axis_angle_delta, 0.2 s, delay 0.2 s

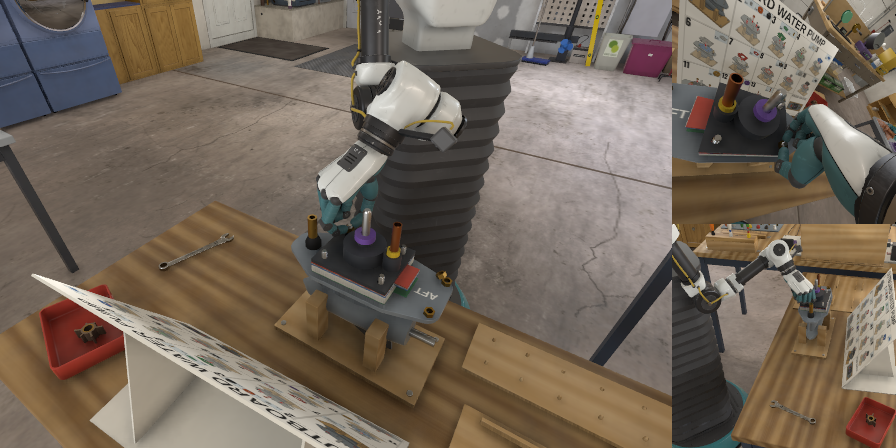R 442 -336 192, 0 0 -100, 35 -94 0, 1, tips 16 34 106, 18 58 107, 7 43 71, -10 40 63, -21 39 56. Base. Camera 891 -458 562, -77 18 -61, 21 98 1

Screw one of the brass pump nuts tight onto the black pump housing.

position: 0.2 0.0 0.0; rotation: -0.26 0.07 0.96 1.5; gripper: 0.7; thumb: 0.1 -0.5 0.1; index: 0.0 0.4 -0.1; middle: 0.0 0.0 0.2; ring: 0.0 0.0 0.2; little: 0.0 0.0 0.2
base: 0.0 0.0 0.0
